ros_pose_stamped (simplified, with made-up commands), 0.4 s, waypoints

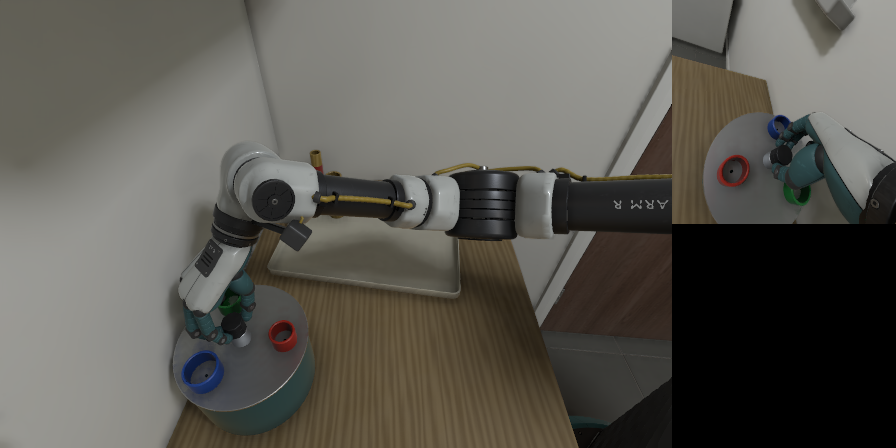R 513 -606 909, -1 0 -100, 99 14 -1, 24, tips 14 28 124, 24 66 126, 6 67 125, -10 40 64, -21 39 58. Base. Camera 520 -284 1325, -39 -63 -67, -80 59 -9
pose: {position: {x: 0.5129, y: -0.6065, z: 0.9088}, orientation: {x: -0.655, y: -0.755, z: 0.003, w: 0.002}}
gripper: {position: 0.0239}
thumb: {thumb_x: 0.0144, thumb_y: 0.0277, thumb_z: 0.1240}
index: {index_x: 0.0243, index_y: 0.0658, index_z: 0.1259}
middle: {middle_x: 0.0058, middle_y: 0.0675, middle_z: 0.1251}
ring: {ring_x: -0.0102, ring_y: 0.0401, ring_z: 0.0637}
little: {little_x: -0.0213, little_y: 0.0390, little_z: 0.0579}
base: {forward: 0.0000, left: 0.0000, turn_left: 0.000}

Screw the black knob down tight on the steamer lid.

pose: {position: {x: 0.5131, y: -0.6064, z: 0.9097}, orientation: {x: -0.853, y: -0.523, z: 0.002, w: 0.000}}
gripper: {position: 0.0089}
thumb: {thumb_x: 0.0173, thumb_y: 0.0488, thumb_z: 0.1172}
index: {index_x: 0.0223, index_y: 0.0523, index_z: 0.1214}
middle: {middle_x: 0.0056, middle_y: 0.0561, middle_z: 0.1208}
ring: {ring_x: -0.0101, ring_y: 0.0400, ring_z: 0.0595}
little: {little_x: -0.0202, little_y: 0.0400, little_z: 0.0545}
